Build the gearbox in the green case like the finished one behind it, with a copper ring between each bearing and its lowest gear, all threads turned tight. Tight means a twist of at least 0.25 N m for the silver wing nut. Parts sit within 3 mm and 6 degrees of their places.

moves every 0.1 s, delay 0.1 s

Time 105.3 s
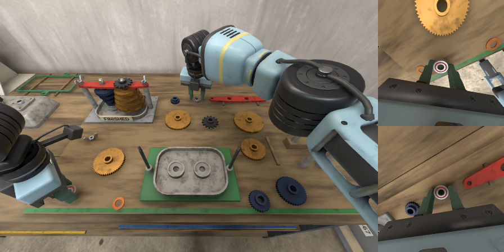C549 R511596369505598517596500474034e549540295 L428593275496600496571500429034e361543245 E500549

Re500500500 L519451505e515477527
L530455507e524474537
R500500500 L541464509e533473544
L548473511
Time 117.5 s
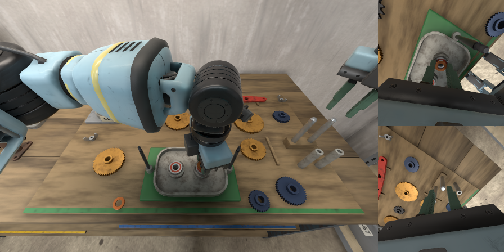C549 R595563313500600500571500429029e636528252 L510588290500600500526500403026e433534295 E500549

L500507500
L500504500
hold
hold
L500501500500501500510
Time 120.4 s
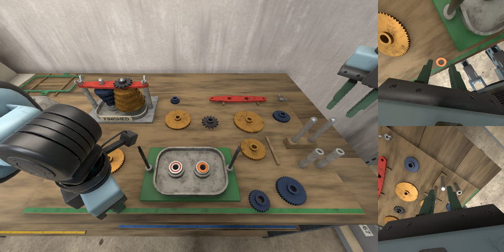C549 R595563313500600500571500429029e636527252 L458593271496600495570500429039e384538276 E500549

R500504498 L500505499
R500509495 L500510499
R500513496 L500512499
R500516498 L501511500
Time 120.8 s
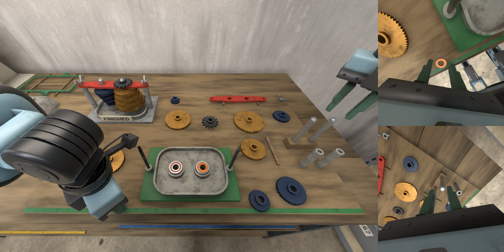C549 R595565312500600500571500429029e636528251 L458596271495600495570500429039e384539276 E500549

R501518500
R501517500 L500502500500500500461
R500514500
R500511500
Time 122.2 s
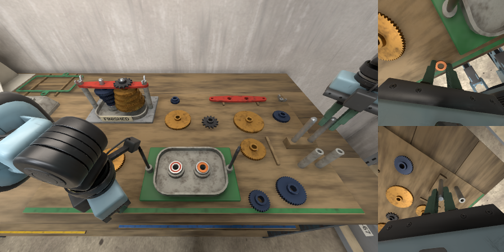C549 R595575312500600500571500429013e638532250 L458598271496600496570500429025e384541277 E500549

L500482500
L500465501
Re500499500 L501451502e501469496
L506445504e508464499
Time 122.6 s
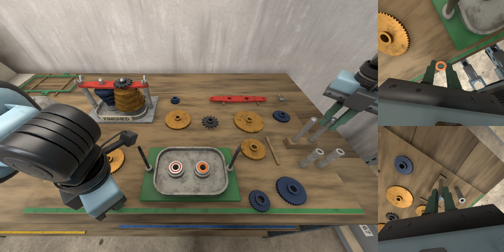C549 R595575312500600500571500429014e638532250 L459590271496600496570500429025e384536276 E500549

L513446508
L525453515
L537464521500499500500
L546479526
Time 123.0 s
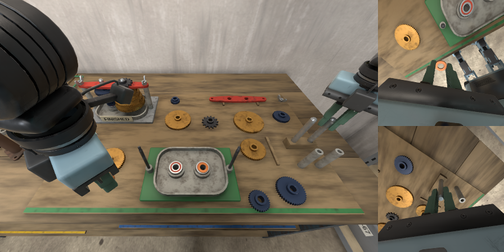C549 R595576312500600500571500429014e638532250 L465567274496600495570500429025e391523278 E500549

L549496528
L546516527e545504520
L539533523e536511516
L525545515
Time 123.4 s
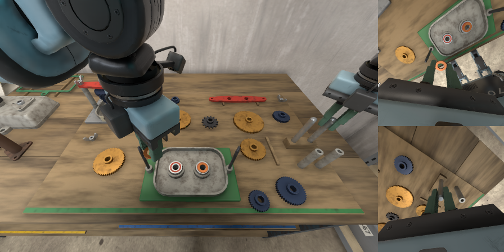C549 R594576312500600500571500429014e638532250 L485564286495600495571500429025e411520288 E500549

L513550507
L505541502
L501527500
L500513500
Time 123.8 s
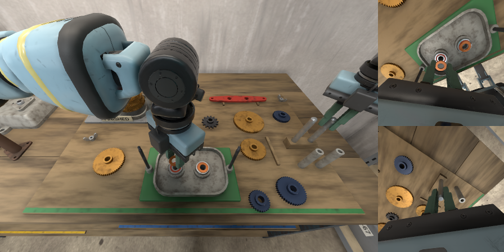C549 R595575312500600500571500429014e638531249 L492583290495600496571500429025e418529292 E500549

hold
hold
L499501500
L499503500
L499506500
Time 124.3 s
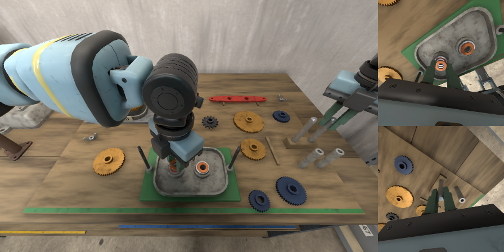C549 R595575312500600500571500429014e638532250 L492586290496600496571500429025e418531292 E500549

L500507500
L500507500
L500507500
hold
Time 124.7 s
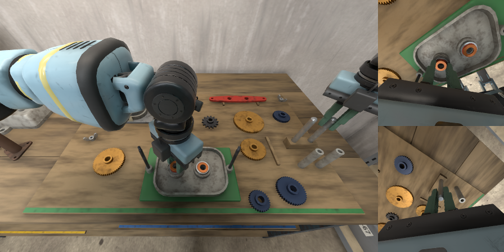C549 R595575312500600500571500429014e638531250 L492589290496600496571500429025e418533293 E500549

hold
R500494500 L500501500500500500510
R500487500 L500500500500500500514
R500482501
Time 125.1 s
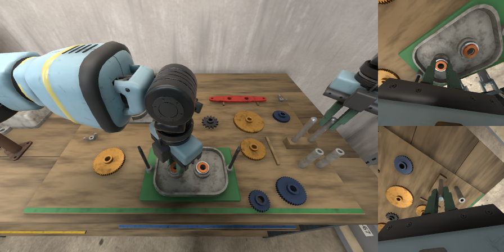C549 R595575312500600500571500429014e638531250 L492590290496600496571500429026e418533293 E500549

R500478500 L500499500
R500467500 L500496500
R499456500 L500492501
R496448499e490478508 L497482503
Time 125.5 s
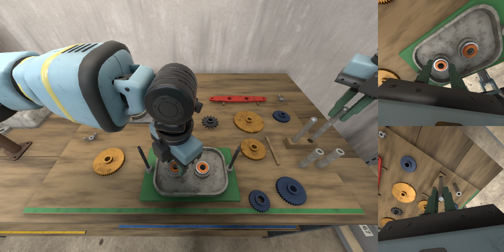C549 R595564312500600500571500429014e636528251 L492589290496600496571500429039e418533293 E500549

R489447498e487473509 L491473508500498500500
R473456494 L479470519501495499500
R458470491 L468472530501494499497
R448488489500500499500 L460477537501493499500e468492486
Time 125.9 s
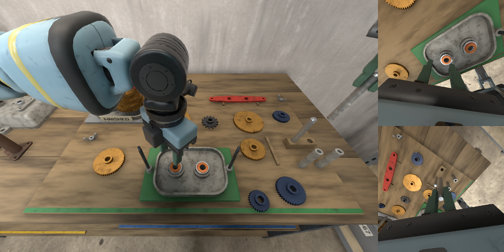C549 R588543310499600500571500429014e631518255 L487579295497600496573500432039e413528291 E500549

R445504488 L458481539501492499496e469493485
R445512488 L459484539502492499500
R444515488e478491520 L459485539502493500500
R444516488e474488520 L459486538502493500500
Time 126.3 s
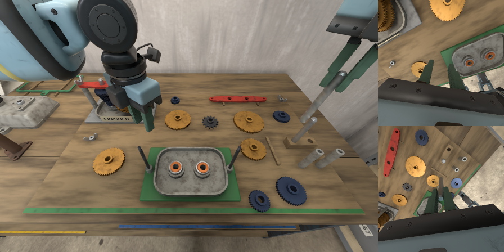C549 R565542306501600500571500429014e623513263 L469570311499600498581499441034e400526284 E500549

R444515488 L462487535502493499500
R444515488 L472490527501495499500
R445516488 L483494517501497500500
R445516488e461492521 L492497508
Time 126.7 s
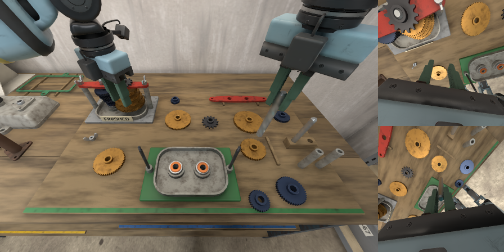C549 R540548301501600500571500429014e610508273 L453564326501600499586499448034e394525281 E500549

R444515488e457491519 L497499502
R444514488e454494518
R444515488e452496516
R446516489e452498513 L501500500
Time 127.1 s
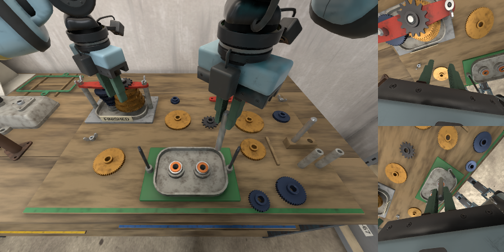C549 R516555295501600500571500429014e590505282 L451564328500600500586500449034e393525280 E500549

R452516490e455501510
R465513493e468503507
R479510496500500501500e481503504
R492505498
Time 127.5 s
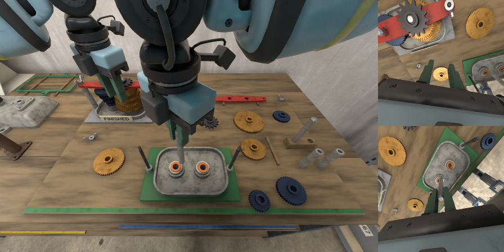C549 R495562291501600500571500429014e571505286 L451564328500600500586500449034e393525280 E500549

R498502500
hold
hold
R500500500
R500502500
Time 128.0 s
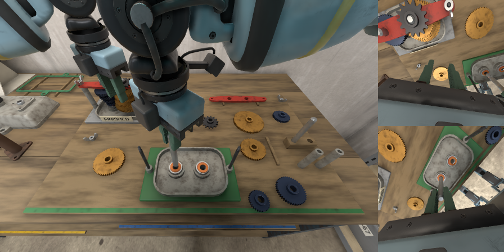C549 R493564291500600500571500429014e569506287 L451564328500600500586500449034e393525280 E500549

R500506500
R500510500
R500511500
R501510500
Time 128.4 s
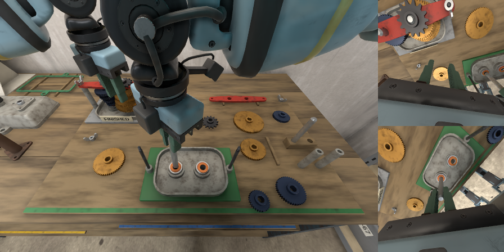C549 R493566291500600500571500429014e569507287 L451564328500600500586500449034e393525280 E500549

hold
R500501500
hold
hold
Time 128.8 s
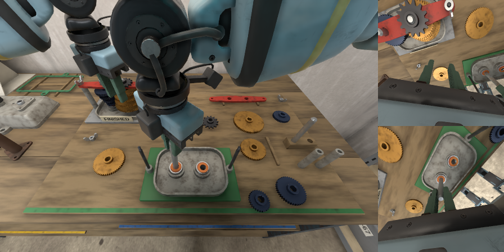C549 R493569291500600500571500429014e569508288 L451564328500600500586500449034e393525280 E500549

R500504500
R500509500
R500510500
R500508500
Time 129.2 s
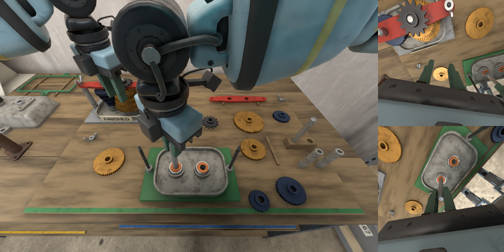C549 R493572291500600500571500429014e569510289 L451564328500600500586500449034e393525280 E500549

R500505500
hold
hold
R501502500499500500516
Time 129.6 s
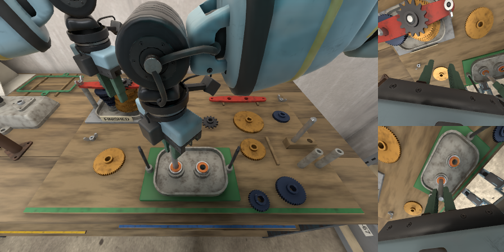C549 R493572291500600501571500429014e569510289 L451564328500600500586500449034e393525281 E500549

R501500500
R500497500
R500491500
R501479500
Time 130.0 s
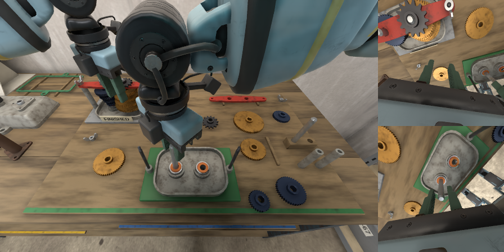C549 R493571291500600500571500429030e569510289 L451564328500600500586500449034e393525280 E500549

R505467502500499500500e506483491
R519460505500497500500
R534461509500496500500
R548474513500496500500
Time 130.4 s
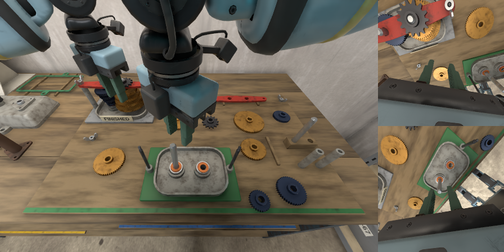C549 R499557292500600500573500431030e573504286 L451564328500600500586500449034e393525281 E500549

R557488516500496500500
R560498516500495500500e552510487
R560502516500495499500e550512484
R559503515500495499500e547515482
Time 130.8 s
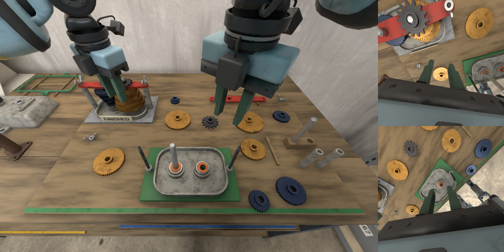C549 R523552299499600500577501436030e594506281 L451564328500600500586500449034e393525280 E500549

R559504515500495500500e544517480
R559503516500496500500e541517478
R559503516500496499500e537517477
R559503516500495499500e532516477
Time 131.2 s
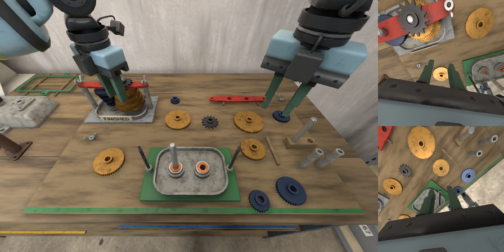C549 R553554306499600500582500443030e618515269 L451564328500600500586500449034e393525280 E500549

R558505516500495499500e529516477
R556511515500496500500e525516478
R550516513500496500500
R533518509501497499500
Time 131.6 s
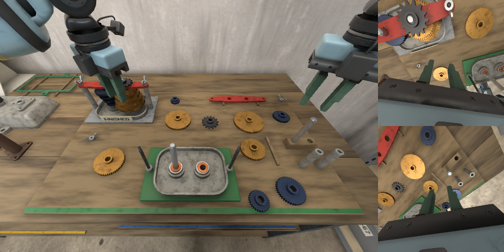C549 R575558312499600499585500448030e628521261 L451564328500600500586500449034e393525280 E500549

R515518504
R504511501
hold
hold
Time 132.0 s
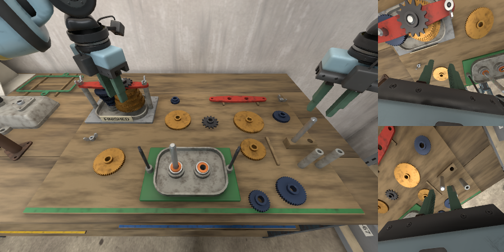C549 R582563313500600500586500449030e632526258 L451564328500600500586500449034e393525280 E500549

hold
R499504499500499500500
R500509497
R501514497
R501516499
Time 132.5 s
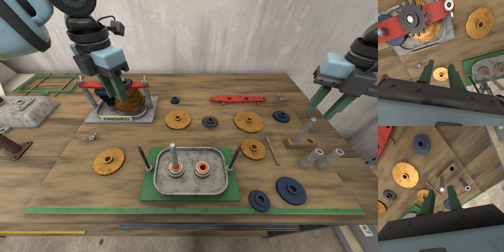C549 R582566312500600500587500450030e632527257 L451564328500600500586500449034e393525280 E500549

R500517499
R499517500
R500514500
R500511500
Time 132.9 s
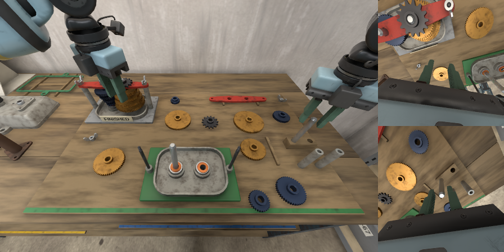C549 R582573312500600500587500450030e633530257 L451564328500600500586500449034e393525280 E500549

R500506500
hold
hold
R500500500500500501470
hold
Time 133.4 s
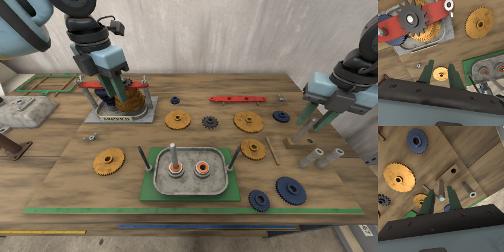C549 R582576312500600500587500450030e634531257 L451564328500600500586500449034e393525280 E500549

hold
hold
hold
hold
hold
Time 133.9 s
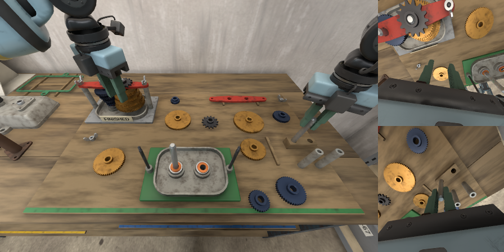C549 R582576312500600500587500450014e634531257 L451564328500600500586500449034e393525280 E500549

hold
R500494500
R500487500
R500482500
R498478500e495488503
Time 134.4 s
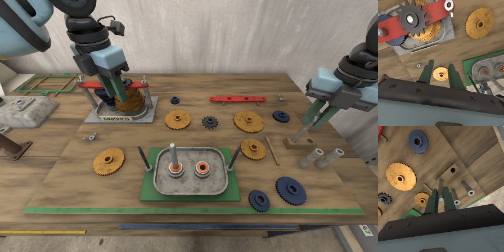C549 R582572312500600500587500450014e633530257 L451564328500600500586500449034e393525280 E500549

R490471497500500499500e493484505
R480464494e489482509
R466465490e484480514
R455470486e479479518
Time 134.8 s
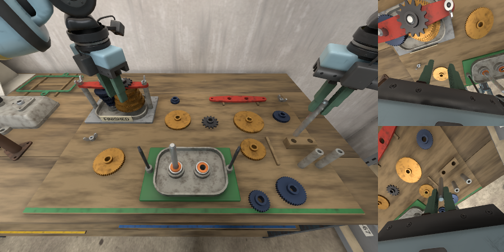C549 R576559310500600500587500450014e630524259 L451564328500600500586500449034e393525280 E500549

R449475484e476478519
R448479484e471477520
R447480484e468476519
R447480484e465477518
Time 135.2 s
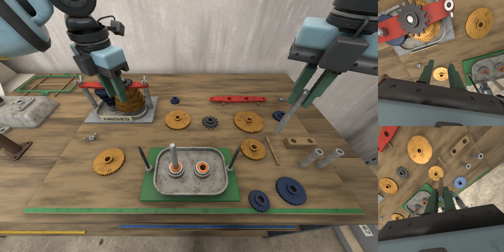C549 R553548304500600500587500450014e620514267 L451564328500600500586500449034e393525280 E500549

R447479484e463477516
R447480483e460477514
R447485483e458479513
R447493484e457484512
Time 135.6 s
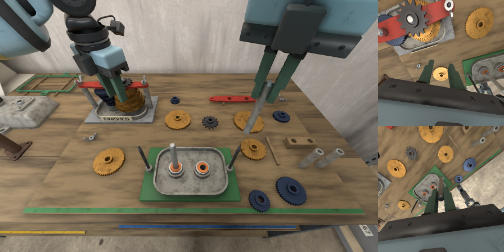C549 R530539297500600500587500450014e603504274 L451564328500600500586500449034e393525280 E500549

R454514486e464494512
R465535489e475506514
R480547494e488515514
R493550497e497519512
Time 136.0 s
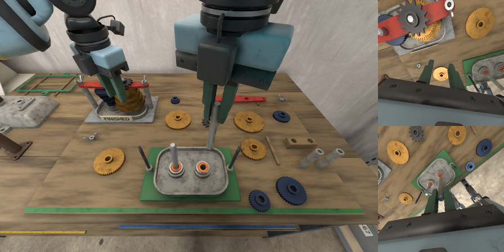C549 R511548291500600501587500450014e587501280 L451564328500600500586500449034e393525280 E500549

R499539499e502517509
R501525500e502510505
R501512500
hold
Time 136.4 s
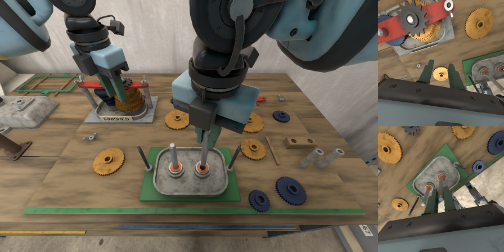C549 R510563291500600500587500450014e586507284 L451564328500600500586500449034e393525280 E500549

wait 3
R500500500
R500502499
R500505499
R500506499
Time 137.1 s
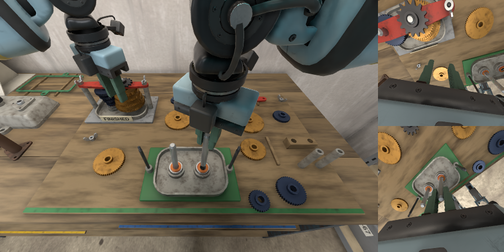C549 R510564291500600500587500450014e586508284 L451564328500600500586500449034e393525280 E500549

R500506500
R500506500
R500504500
R500502501
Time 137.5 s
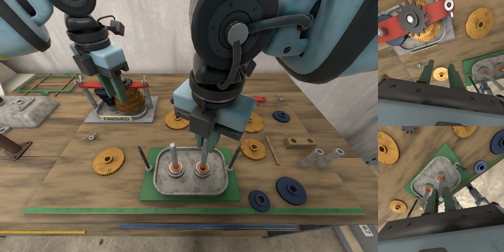C549 R510567291500600500587500450014e586509285 L451564328500600500586500449034e393525280 E500549

R500503501
R500505501
R500504500
hold
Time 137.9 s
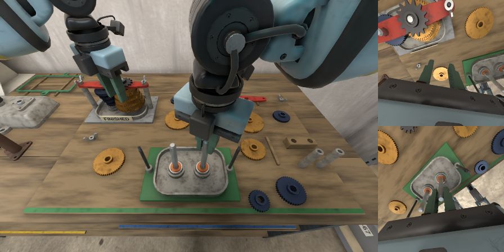C549 R510568291500600500587500450014e586510286 L451564328500600500586500449034e393525280 E500549

hold
hold
R500504500
R500509500
R500510500
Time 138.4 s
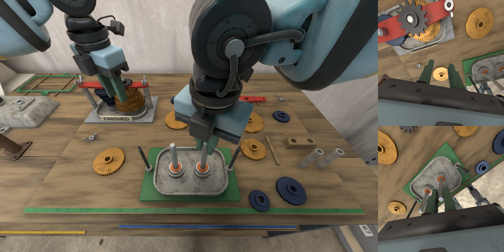C549 R510569291500600500587500450014e586511286 L451564328500600500586500449034e393525280 E500549

R500508500
R500504500
hold
hold
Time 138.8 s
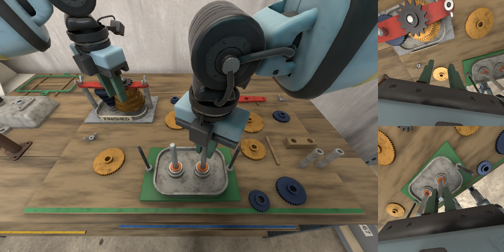C549 R510572291500600501587500450014e586512287 L451564328500600500586500449034e393525281 E500549

R500501500499500500516
R500499500
R500496500
R500491500
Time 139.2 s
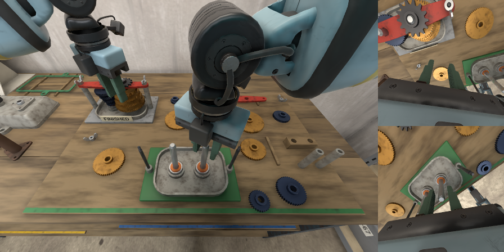C549 R510572291500600500587500450030e586512286 L451564328500600500586500449034e393525280 E500549

R501479500500501500500
R503467501e504483491
R514459502500503500500e513481486 L500500500
R527457502500504500500e524484482
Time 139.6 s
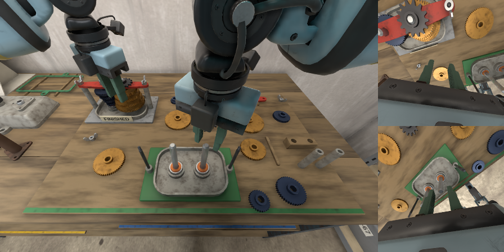C549 R512561291500600500586500449030e587508284 L451564328500600500586500449034e393525280 E500549

R543472503500505500500e538495480
R555491505500506500500e548507479
R560507505500506500500e551516477
R560515505500505499500e550521475
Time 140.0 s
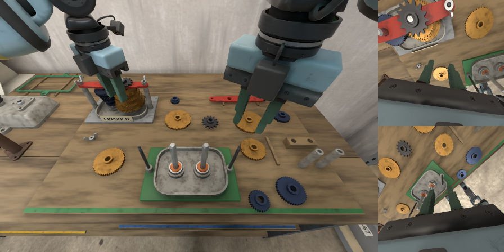C549 R532552292499600500581500442030e603506276 L451564328500600500586500449034e393525280 E500549

R558517504500505499500e547523472
R558517505500506499500e544524469
R558518505500506500500e539525467
R558519504500505500503
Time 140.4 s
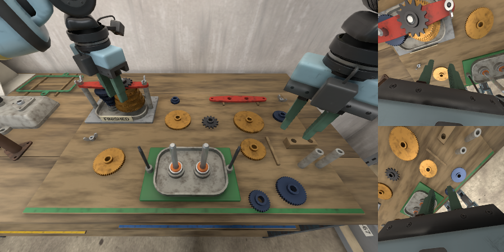C549 R558559294500600500576500435030e624516263 L451564328500600500586500449034e393525280 E500549

R554523504500505499500
R546527504500505499500
R529525503
R513520501500502500500
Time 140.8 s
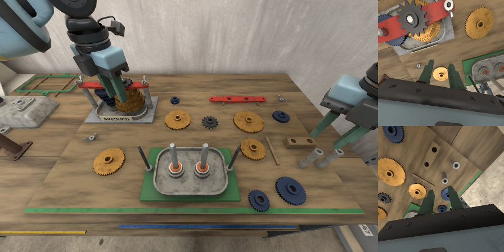C549 R580570296500600500571500430033e637528249 L451564328500600500586500449034e393526281 E500549

R503511500
R500503500
hold
hold
R501503499
